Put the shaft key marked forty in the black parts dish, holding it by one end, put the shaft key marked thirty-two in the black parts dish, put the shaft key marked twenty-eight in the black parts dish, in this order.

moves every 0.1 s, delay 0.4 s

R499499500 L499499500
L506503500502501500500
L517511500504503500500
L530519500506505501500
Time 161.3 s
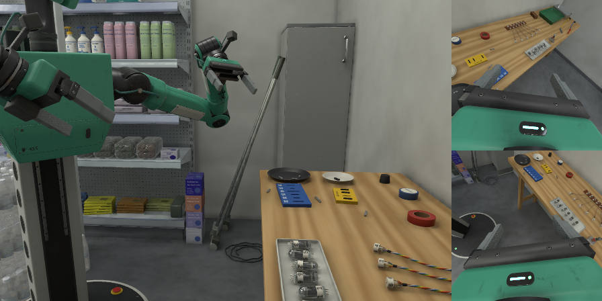C513 R437526399555560558582474450110e334550374 L506518502542553426417488445110e486549613

L539524501508507502460
L543527501510508501460
L544529500510508501460
L543531500510508501460
L543532500510508501460
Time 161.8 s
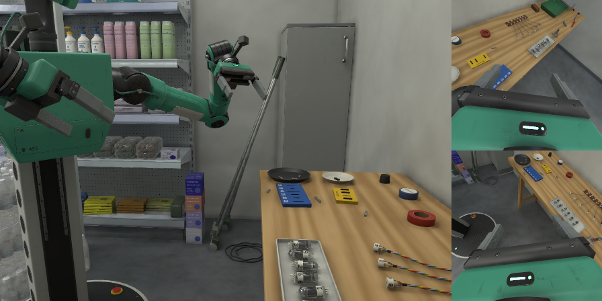C513 R437526399555560558582474450110e334549374 L518526502535560428414491450089e485549614

L541533500511507501477
L539534500511507501500
L536537500510508501500
L533540500510508501500
L530543500510507501500e518422476
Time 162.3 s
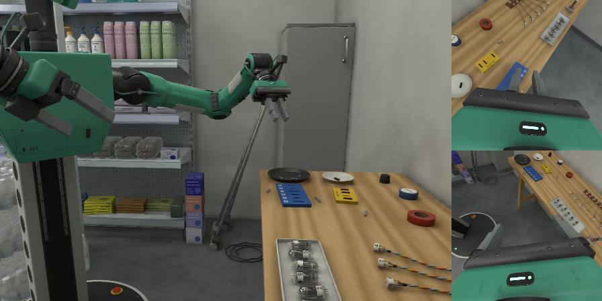C513 R437526399555560558582474450110e334549374 L541543502523574437407497463020e490537614

L526546499510507501500e521431462
L517547497510507501500
L509544496509507501500
L502536497507505501500
R498499501 L499527498505504500500
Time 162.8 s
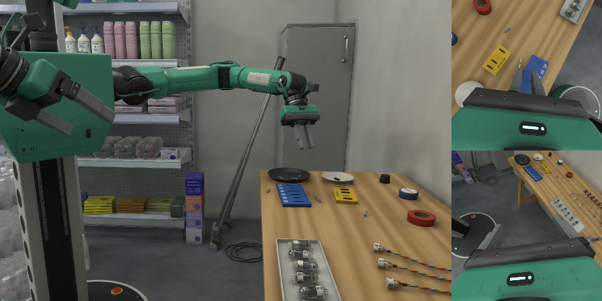C513 R437526399555560558582474450110e334550374 L558563502513584448403499475020e496511608

L498515499
L498505500501501500500
hold
hold
hold
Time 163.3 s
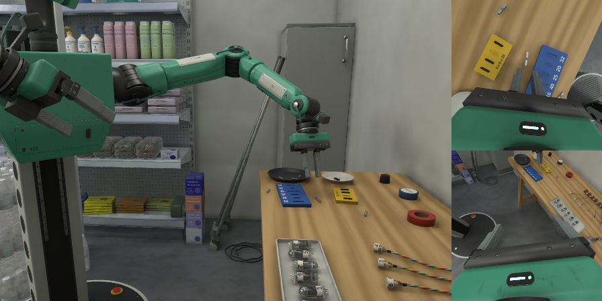C513 R437526399555560558582474450110e333549374 L562584500506591458401500486020e505497590

hold
hold
L497498501
L497497501
hold
R498499500
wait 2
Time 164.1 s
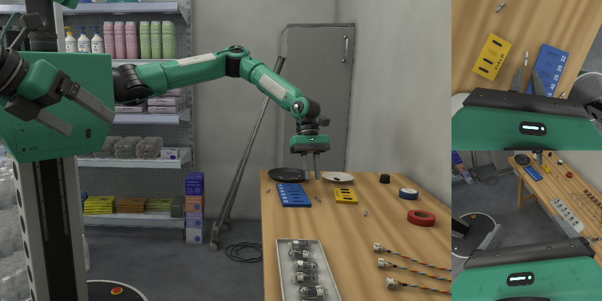C513 R437526399555560558582474450110e333550374 L562584500506591459401500486020e505497590

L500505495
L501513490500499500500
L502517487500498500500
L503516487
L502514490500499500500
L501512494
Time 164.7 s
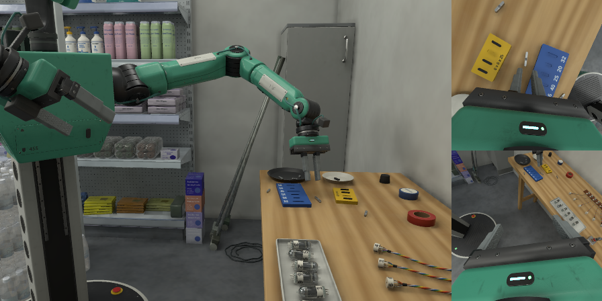C513 R437526399555560558582474450110e333549374 L562585498506591459401500486020e505497589

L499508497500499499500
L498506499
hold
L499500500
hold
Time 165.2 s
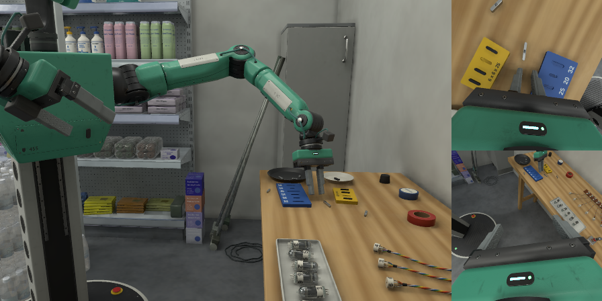C513 R437526399555560558582474450110e333549374 L564594493506591459401500483020e509497580

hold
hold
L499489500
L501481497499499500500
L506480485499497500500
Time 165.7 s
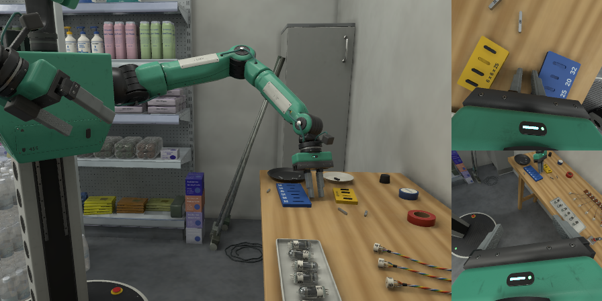C513 R437526399555560558582474450110e333549374 L564595493507591459401500483020e509498578

L512487473499496500500
L517492464499495500500
L518498464499495500500e508498455
L515502469499495499500e506501460
L511506476499496499500e505506467
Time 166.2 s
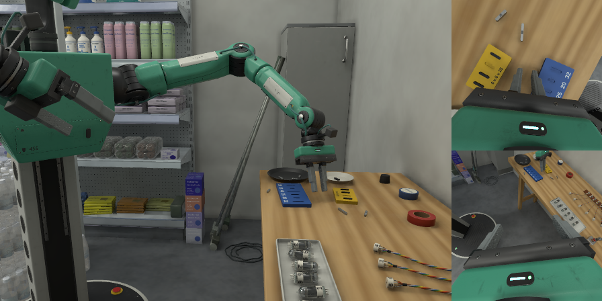C513 R437526399555560558582474450110e333550374 L566589489508590458402500480020e509496577

L505509487e503506478
L502509496499499499500e502504486
L500505500
hold
hold
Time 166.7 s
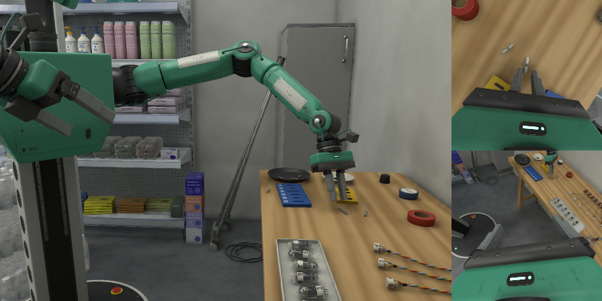C513 R437526399555560558582474450110e333549374 L574592472511590458404499472020e513496556

hold
hold
L499503498e500499488
L499506496500501500480e500497479
L499504497e500498483
L499500499e500501493
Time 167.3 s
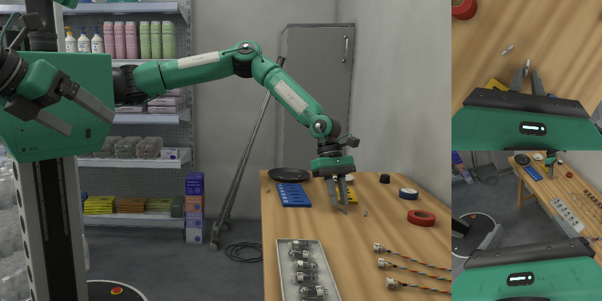C513 R437526399555560558582474450110e333549374 L574593472512590457404500472020e513496555

Le500502497
L499498501
L499493501
L499487500
L498481500
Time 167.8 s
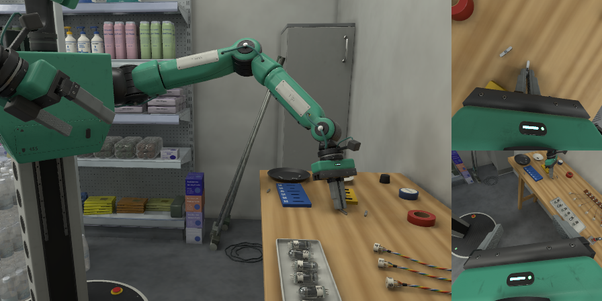C513 R437526399555560558582474450110e333550374 L574595471512589457404500473005e513494550

L498480500
L499485500
L499494500
hold
hold
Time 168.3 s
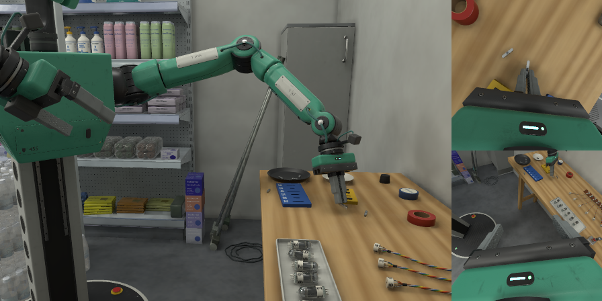C513 R437526399555560558582474450110e333549374 L574589471512589457404500473005e512490552

L493497514
L488496529
L484496541
L482496546
L481496549501500500500
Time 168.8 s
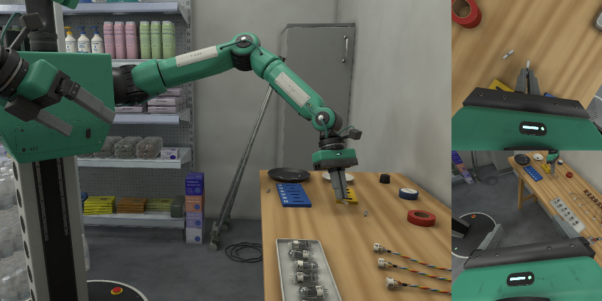C513 R437526399555560558582474450110e333549374 L574588471512590457404500473005e512490552

L481496549
L481495549
L481495549
L481496549
L481496550501499500500
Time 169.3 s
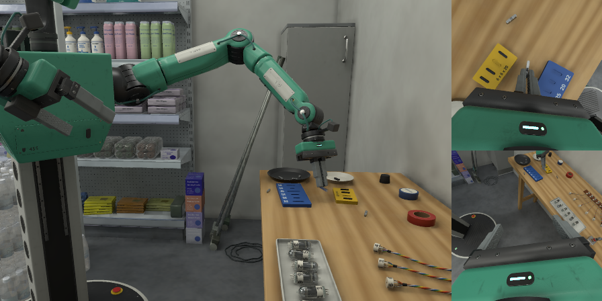C513 R437526399555560558582474450110e333550374 L565586497512589457404500473005e506484577

L481496549
L481496549
L481496550
L482497550
L483501548
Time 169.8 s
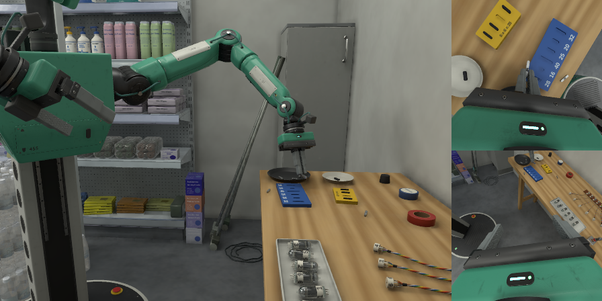C513 R437526399555560558582474450110e333550374 L556585522513589457404500472005e494481599

L484506544
L489515530
L494521517
L497520507
L499514503500499500510
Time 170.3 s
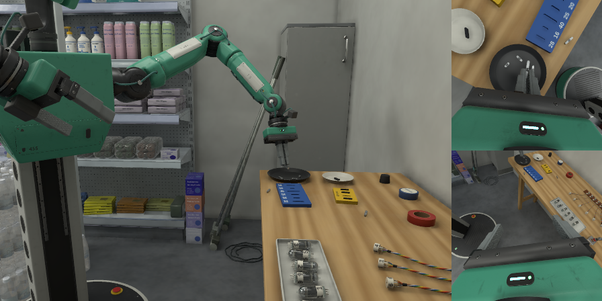C513 R437526399555560558582474450110e333550374 L546586547513590457404500472005e481477613

L499506501500499500509
hold
hold
hold
hold
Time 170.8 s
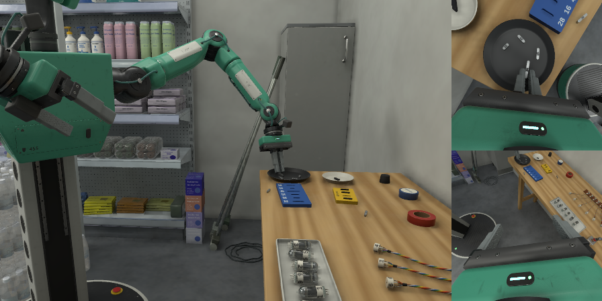C513 R437526399555560558582474450110e334550374 L545595551513590458404500471015e482481615

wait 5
L499499499
hold
hold
hold
L499486500500499500500
L501475496500496500500
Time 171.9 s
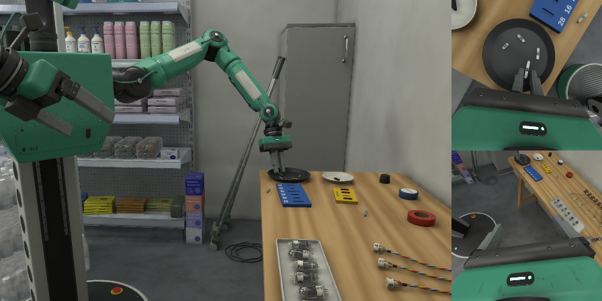C513 R437526399555560558582474450110e333550374 L545595551513590458404500471014e483482614

L508471483500493499500
L513477471500491499500
L510487478500494500500
L503495492e503506501
Le498514512
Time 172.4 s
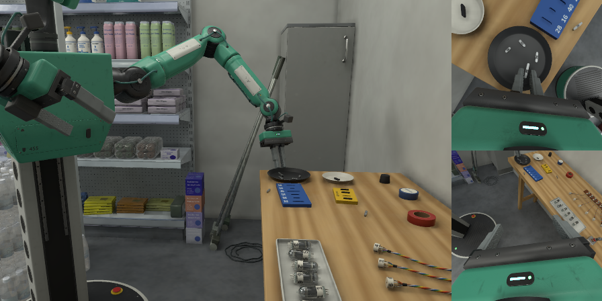C513 R437526399555560558582474450110e333550374 L547587548515590458406500466014e482476612

Le497515513
Le498516512
Le498517512
Le497516512
Le498518511
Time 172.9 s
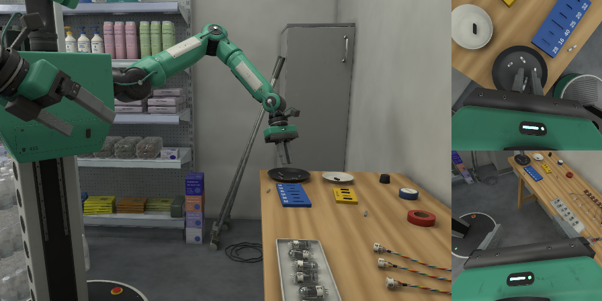C513 R437526399555560558582474450110e334549374 L550584542517590459408500461014e483476611

Le498519511
L501499495500499500534e501520508
L509499477500494500500
L519499459500490500500
L523500450500489500500
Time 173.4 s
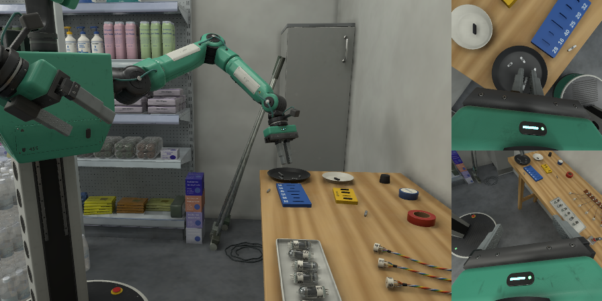C513 R437526399555560558582474450110e333550374 L550584542517590460408500461014e481484617

L524500450500488500500
L524498452500487499500
L524498452500487499500e523592469
L524498451500487499500e521587456
L523498449500488499500
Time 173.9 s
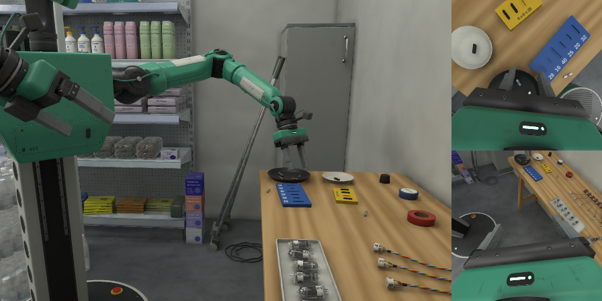C513 R437526399555560558582474450110e334550374 L559584522523590463415500447048e492506613

L523498449500488499500
R498499500 L523497450500488499500
L523498450500488499500e516522435
L523498450500488499500e514512435
L523498451500488499500
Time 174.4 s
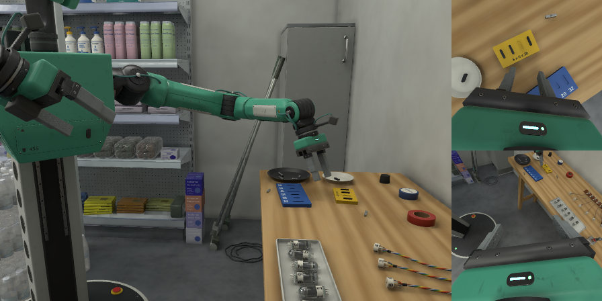C513 R437526399555561558582474450110e333550374 L573584497531590470430500428048e503545590

L522502454500489499500
L518511464500490499500
L514518476500492498500
L509518488500495498500
L505514496
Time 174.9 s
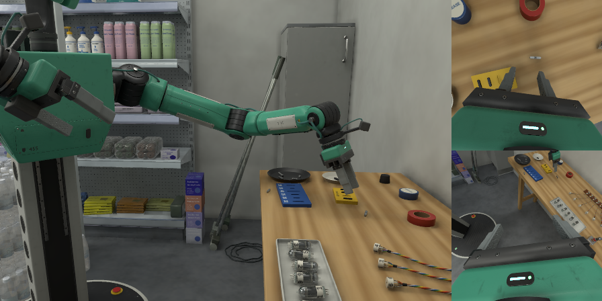C513 R437526399555560558582474450110e333549374 L586585471536590477448499415048e509552557

L501508500
hold
L499498500
L499498500500500500500
hold
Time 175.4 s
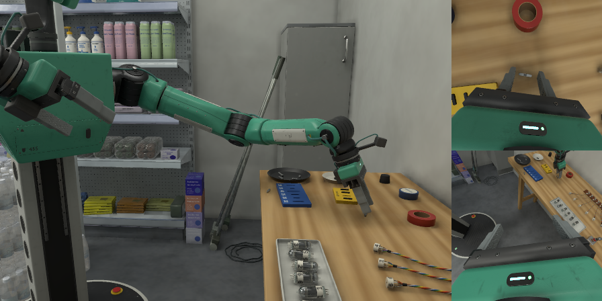C513 R437526399555560558582474450110e333549374 L590594465539590481455500411048e508554547

hold
hold
L499503501
L500507502500501500460
L499506502500501500460
L499501501500500500460
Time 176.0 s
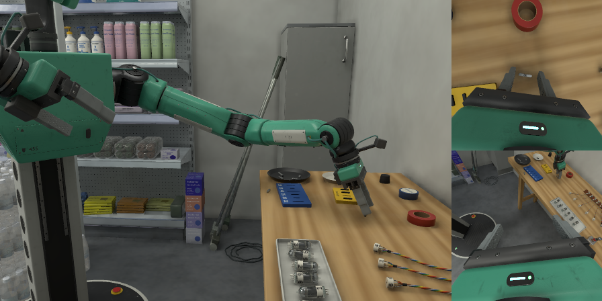C513 R437526399555560558582474450110e333549374 L590594464539590481455500411048e508554546

L499499500500500500490
L499498500500500500490
L499494500500500500490
L499487501
L499481501
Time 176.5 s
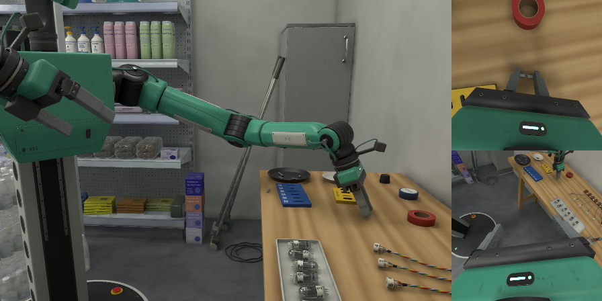C513 R437526399555560558582474450110e333549374 L590596465539590480455500411030e508555547

L498480501
L499486500
L499493500
hold
hold
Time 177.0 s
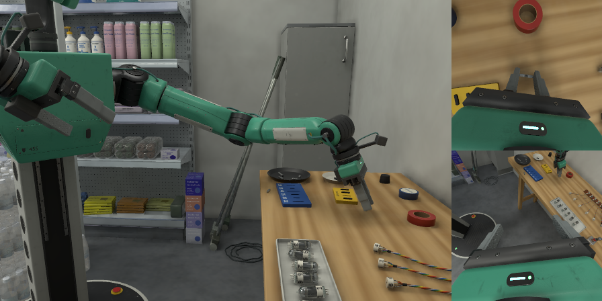C513 R437526399555560558582474450110e333549374 L590590465539590480455500411030e509553547

hold
hold
L492498515500498500500
L486497531500496500500
L481496544499494500500
L479497549499493500500
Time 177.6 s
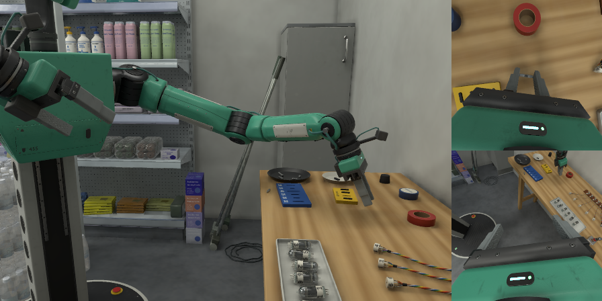C513 R437526399555560558582474450110e333549374 L590589465539590480455500411030e509552547

L477497552500493501500
L477497552500493501500
L477497552500493501500
L477497552500493501500
L477497553500493501500
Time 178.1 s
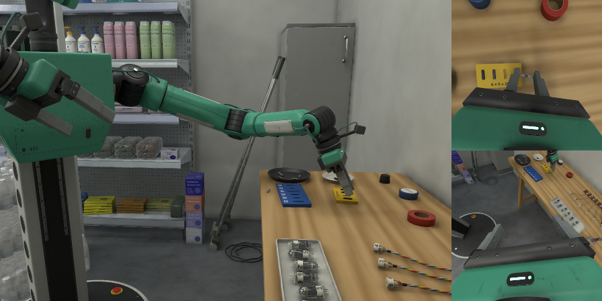C513 R437526399555560558582474450110e333550374 L583588484541589483463500407030e508553566

L477496553500492501500
L476496553501492501500
L476496552500493500500
L476496552500493500500
L477496552500493501500
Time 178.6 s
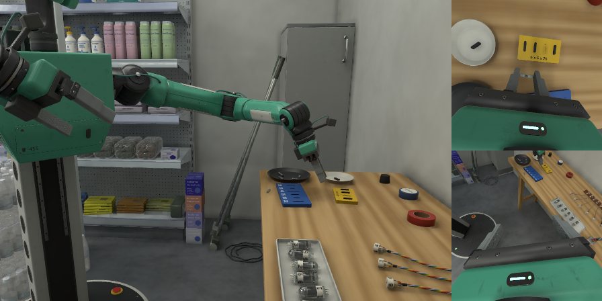C513 R437526399555560558582474450110e333550374 L571587511543590489475499403030e501541595

L477499551500493501500
L479504548500493501500
L485514534500494501500
R499499500 L491523519500495501500
L495523508
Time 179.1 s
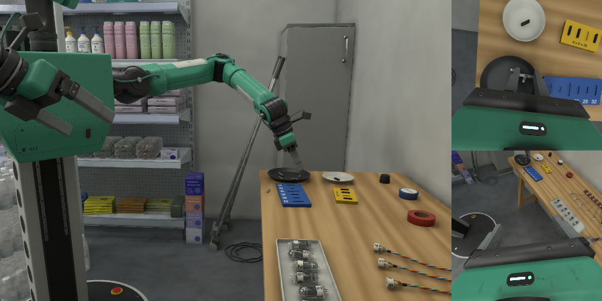C513 R437526399555560558582474450110e333550374 L560586538544590495489500401030e491503614

L498516503500499500510
L499506501
hold
hold
hold
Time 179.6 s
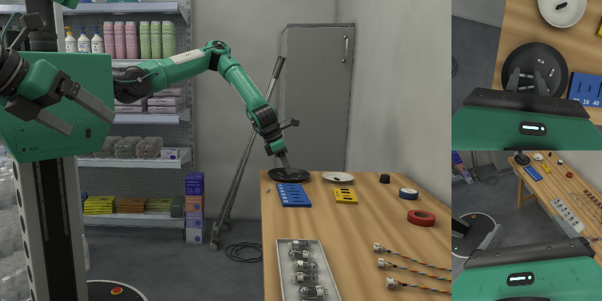C513 R437526399555560558582474450110e334549374 L554595551544590498497499400030e487492615

hold
L498490499500501500500
L496479496500502500500
L490471484500505500500
L481474471500508501504
L475484462500509501500
L472494456500509501500
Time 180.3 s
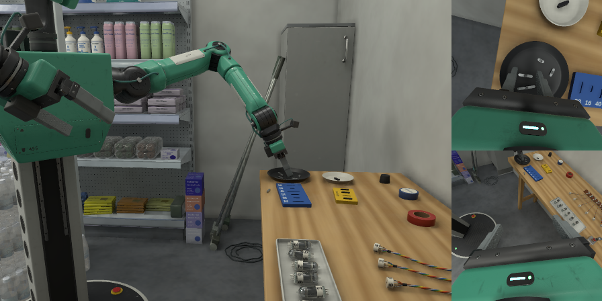C513 R437526399555560558582474450110e334550374 L554593551544590498496499400040e485490615

L471499454500509501500
L470499453500510501500
L470500454500510500500
L472502456500509500500
L481511466500507501500
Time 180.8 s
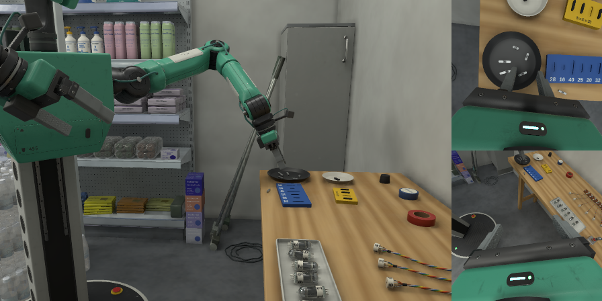C513 R437526399555560558582474450110e333549374 L544585535542591493483500401044e487492615

L489519476500506501500
L496520487500504500500
L499516495
L500508500
L499503500
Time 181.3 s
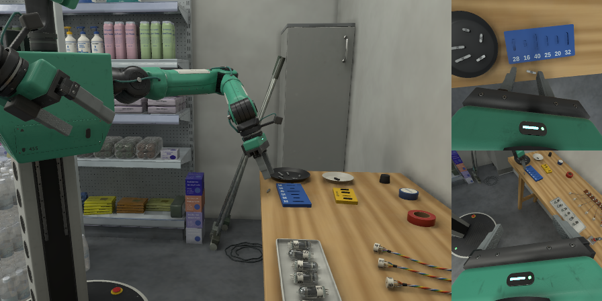C513 R437526399555560558582474450110e334549374 L531587512539591487468500405044e495519610

hold
hold
hold
hold
hold
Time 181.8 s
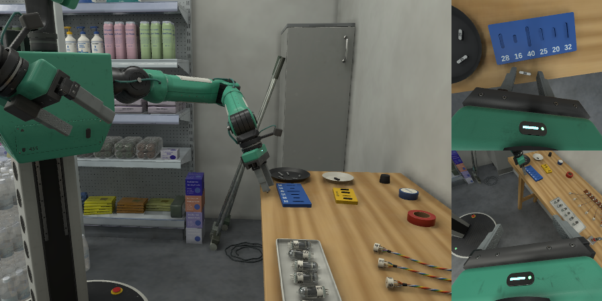C513 R437526399555560558582474450110e333549374 L531594509538591485464500407044e496528608

L499498501
hold
L499499501
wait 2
L501502501500503500497
L503506502500504500460
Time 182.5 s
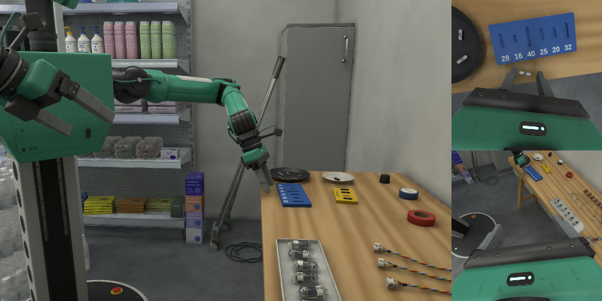C513 R437526399555560558582474450110e333549374 L531594509538591485464500407044e496527608

L502505502500503500460
L500502501
hold
L500500500
L500495500
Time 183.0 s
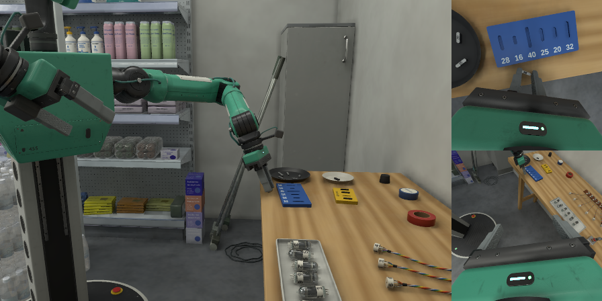C513 R437526399555560558582474450110e333549374 L532596509537591484461500408000e496526608

L500489500
L499482500
L498479501
L498486501
L499494500
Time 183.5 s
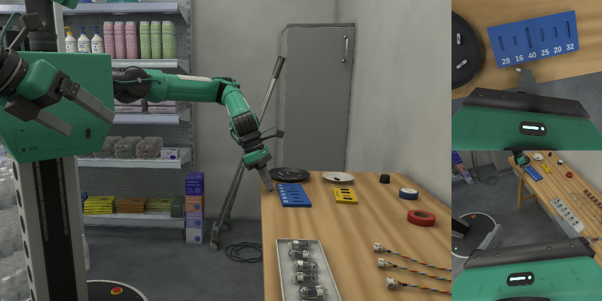C513 R437526399555560558582474450110e334550374 L532594509537591484460500408000e496526609

hold
hold
L499499500500506500514
L499499499500512500500
L499500499500516500500
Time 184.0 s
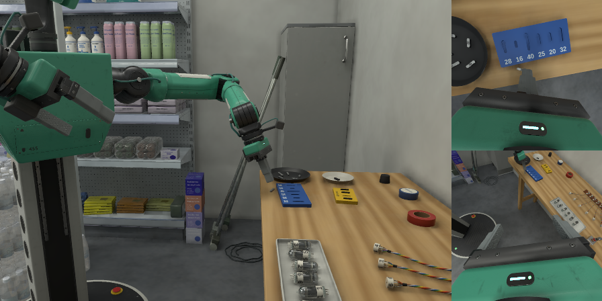C513 R437526399555560558582474450110e333549374 L532589509537591484460500408000e496523609

L499501499500518500500
L499500499500518499500
L498500498500518499500
L499500498500518500500
L499500499500519500500
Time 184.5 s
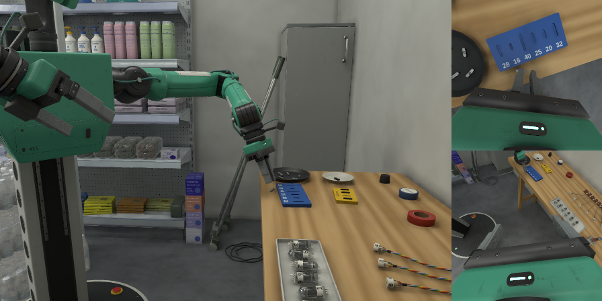C513 R437526399555560558582474450110e333549374 L532589509533592478445500417014e495519610

L499500499500518500500
L498500499500518500500
L499500499500518500500
L499500499500518500500
L498500499500519500500
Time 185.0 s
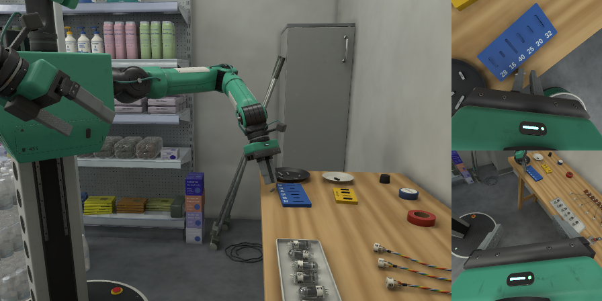C513 R437526399555560558582474450110e333549374 L532590508524592468420501440014e494513611

L498500499500519500500
L498500500500518500500
L498500500500518500500
L499500500500519499500
L498500500500518499500
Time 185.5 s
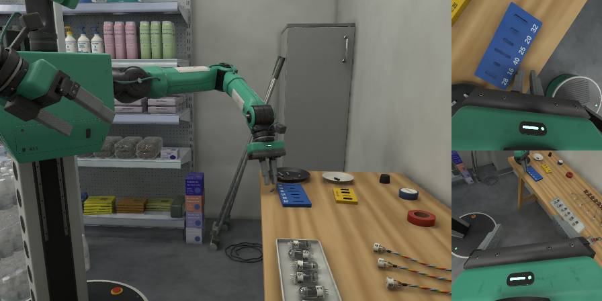C513 R437526399555560558582474450110e333549374 L532591507512592462404500471014e494512612

L498500500500518500500
L498501500500519500500
L499501500500519500500
L498501500500518500500
L498500500501518500500
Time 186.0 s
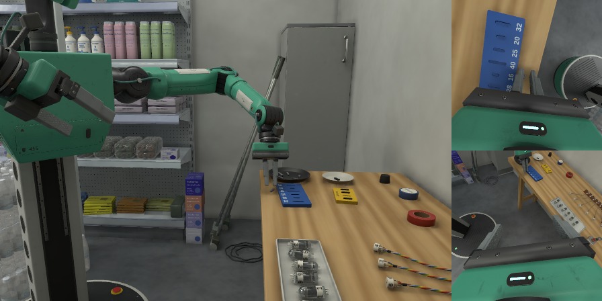C513 R437526399555560558582474450110e333549374 L531591507497592460400500507014e495517611

L498500501501518500500
L499500501500517499500
L499500501500514499500
L499499500500508500500
L499499500
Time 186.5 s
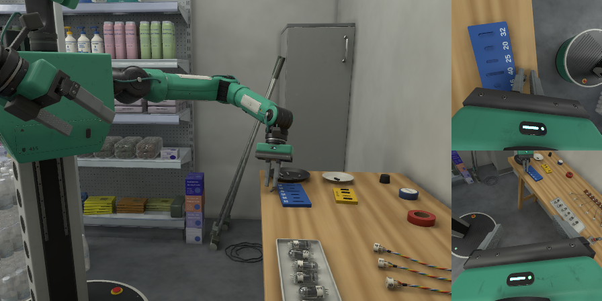C513 R437526399555560558582474450110e333549374 L531592507484592464409500541014e496526608

hold
hold
hold
L499503503
L499507506501500499500
L499507505
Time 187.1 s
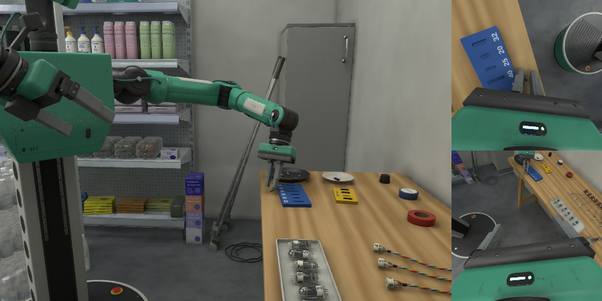C513 R437526399555560558582474450110e333549374 L531593507479592466415500552014e497530606

L499506502
hold
hold
L498499501500499500486
hold
L499499500500500500500
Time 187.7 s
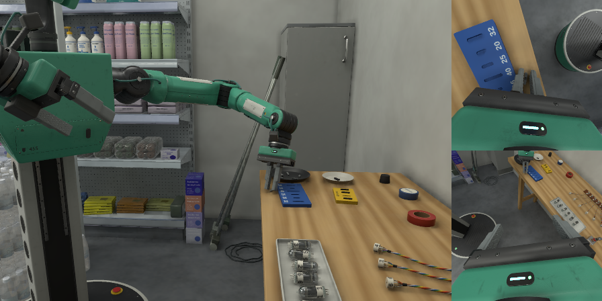C513 R437526399555560558582474450110e333549374 L531596509480592467415500552014e497530607

hold
L499498500
L498493501
L498487501
L499481500
